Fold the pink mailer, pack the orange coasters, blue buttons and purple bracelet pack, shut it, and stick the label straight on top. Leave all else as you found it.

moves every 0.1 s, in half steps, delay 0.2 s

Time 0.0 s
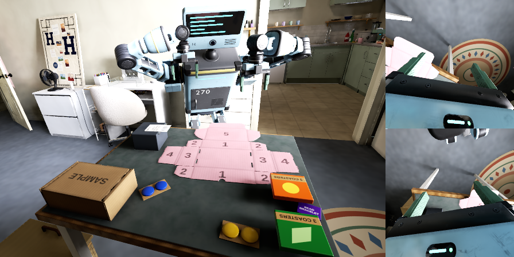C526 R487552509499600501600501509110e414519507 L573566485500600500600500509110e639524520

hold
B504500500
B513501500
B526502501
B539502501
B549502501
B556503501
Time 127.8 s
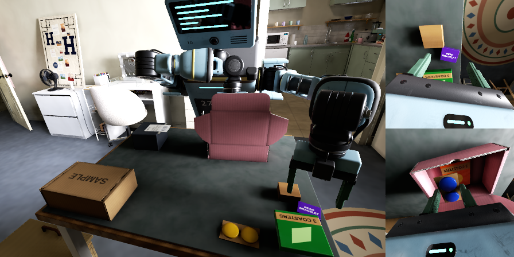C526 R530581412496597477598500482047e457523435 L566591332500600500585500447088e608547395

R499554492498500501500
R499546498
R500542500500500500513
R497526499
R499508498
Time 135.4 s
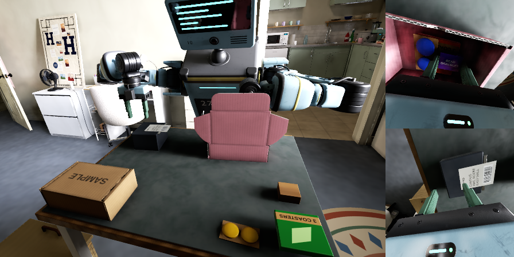C526 R439574434500600500598500482060e392537492 L545599405500600500598500480057e621551398

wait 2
L500498500
L501476502
L501446504e496466499
L502420512e496448501
L504412520
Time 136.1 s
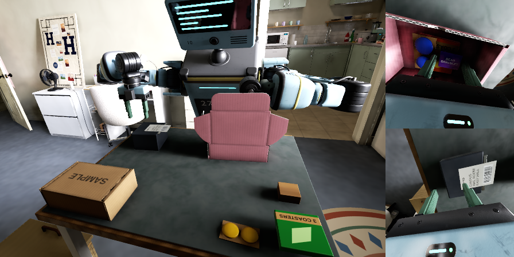C526 R439575434500600500598500482060e392537492 L545596406499600500598500480062e621551398

L503442514
hold
L500500500
hold
hold
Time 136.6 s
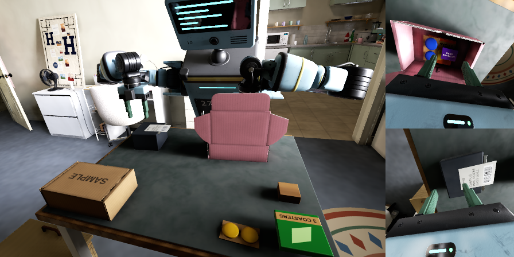C526 R439574434500600500598500482060e392537492 L545581408500600500598500480062e620541399

R500502500 L500502500
Re501494502 Le501498502
Re499492503 Le503492501
Re499488504 Le503490503
Re499484504 Le503490503
R500502500e499482504 Le503488503
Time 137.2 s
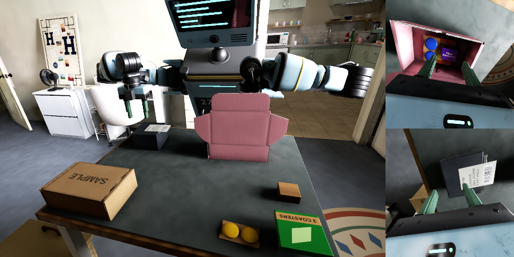C526 R439574434500600500598500482060e392536492 L545582408500600500598500480062e620540399

Re500478506 L499502498e504484505
Re500478506 Le504484505
Re500474506 L500502500e504480505
Re499476504 Le504480505
Re501474504 Le502480506
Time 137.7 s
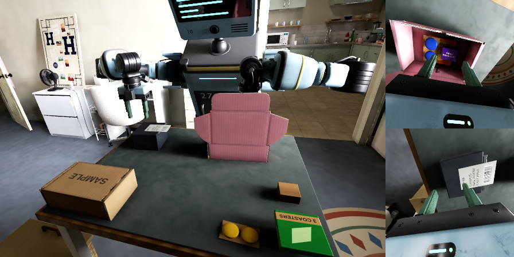C526 R439575434500600500598500482060e392530494 L545582408500600500598500480062e621536400

R500502500e501472504 Le502478506
Re501472504 Le502478506
Re501474504 Le502478506
R499500498e503474501 Le502480506
Re503476501 Le502480506
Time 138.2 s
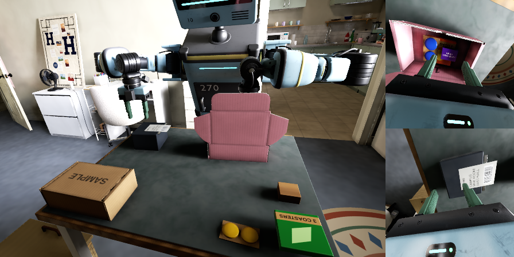C526 R439575434500600500598500482060e392523495 L545582408500600500598500480062e622531401

Re503476501 L500500500e500480506
Re503472501 L500498500e501478508
R500498500e503470501 Le501474508
Re503476501 Le500480506
Re503486501 L500500500e499488504
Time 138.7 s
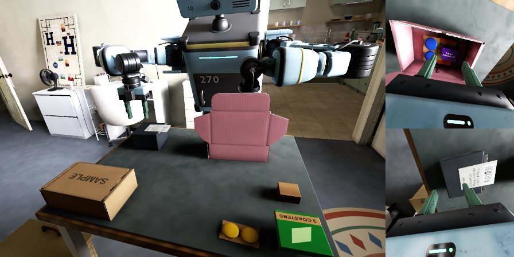C526 R439575434500600500598500482060e393516495 L545582408500600500598500480062e622525403

R500498500
hold
hold
hold
hold
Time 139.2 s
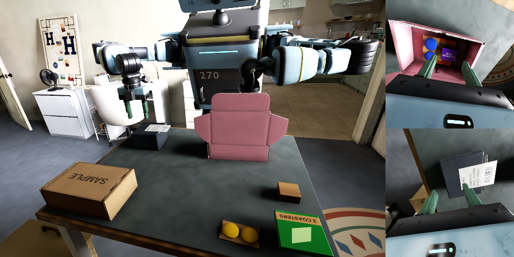C526 R439575434500600500598500482060e393512495 L545582408500600500598500480062e622522404

hold
B496500503
B484499512
B469498523
B456497533
B448496539
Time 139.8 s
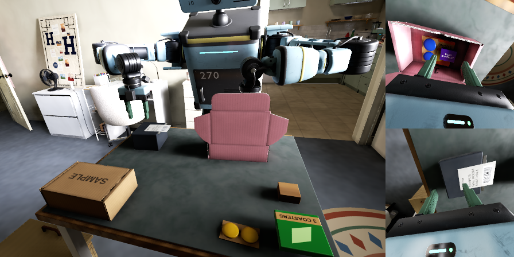C526 R441575434500600501599500483060e394512496 L547582410500600500598500481062e624522408

B447495540
B453496535
B464497527
B479499516
R499502494
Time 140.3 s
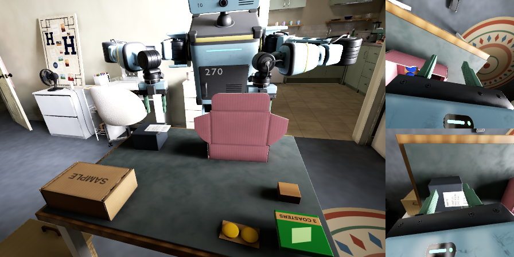C526 R457574449500600500600500497060e402512502 L566581440500600500600500495062e642522446

hold
hold
hold
hold
hold
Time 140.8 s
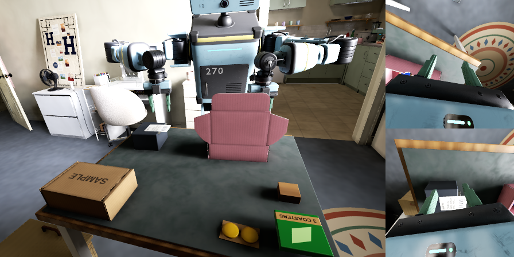C526 R460575451500600500600500500060e404512503 L569582444500600500600500498062e645522454

hold
hold
hold
R522484487504528497495 L501464494500514502474
R544470471505558495490 L502430484498530502500
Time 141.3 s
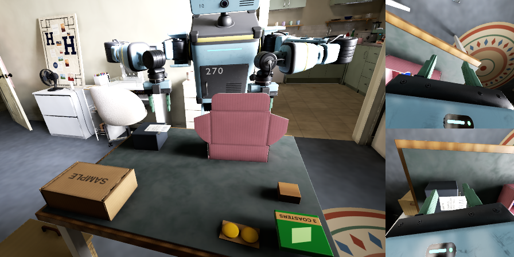C526 R460575452500600500600500500060e404512503 L569582445500600500600500498062e645522454

R553462464507568495500 L502432469497550505500
R553464464507568495495 L502450461497568507500
R553464464507568495500e534476455 L502458457497576508500
R552464466507568493494e536472458 L502460457497578508500
R551464464505568493500 L502460457497578507500
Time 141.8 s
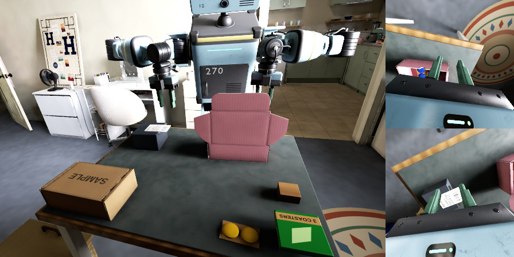C526 R470567444504600504589498454045e411510493 L570568439496600499593504462036e647516455

R551466460505566495497 L502460455497574507500
R549472450507562495500 L498468444497570507500
R548476440505558495500 L496474432497566507500e478492487
R544484427505554495500 L494482416497558507500e467492483
R540488417503548495500 L492486402497550505500e448494475
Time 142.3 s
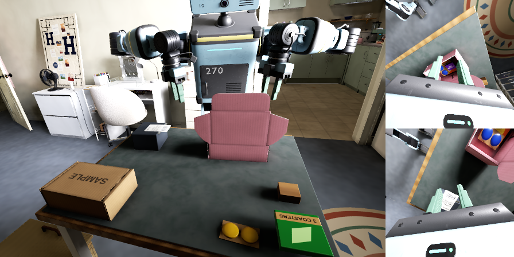C526 R484558433512599506545500411036e421504481 L570558426489599502546507411036e646514455

R538494412504544497500 L489492395497544505500e435496471
R535498410504540497500 L487498395497542505500e425498471
R531500421504534497500 L490500404496536503500e422498475
R524496432500528498500 L490496419496528503500e425492483
R522500440500526498500 L492500428498526502500
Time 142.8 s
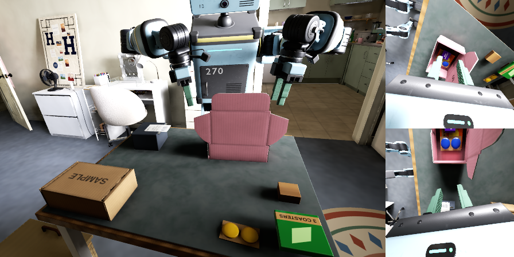C526 R496556411517598505501504400036e438503468 L567555400485599507500507400036e630513448

R514502460500518498500 L495502450498518500500
R507500481 L497500478
hold
L500500500498500500500
R498498500500500500500 L500500500
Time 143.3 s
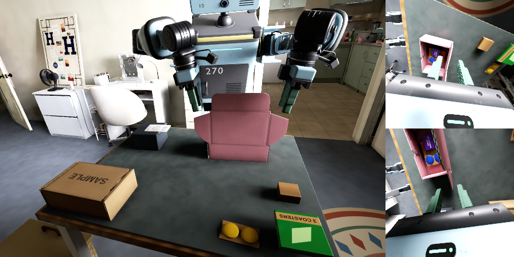C526 R500555398519598502482506402036e451504463 L566554384485598509481506402036e613511444

R498500500
R500500500500500500495 L500500500500500500496
R502508500 L500510500
R504520499500500500495 L498522500500500500495
R504530501 L498530500
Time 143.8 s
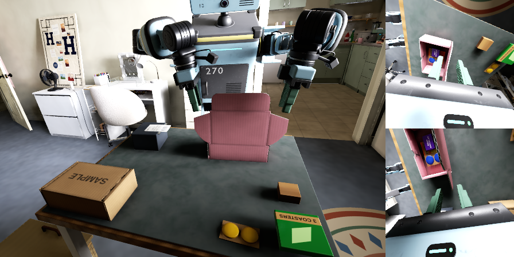C526 R500555398519598502482505402031e451504463 L566554384485598508481505402032e614511444

R504530501498500500496 L498530500498502500495
R504528501 L496530503
R506528501498500500489 L496528503498502500490
R504520501 L498520500500500500500
R502510500500500500489 L500510500500500500488
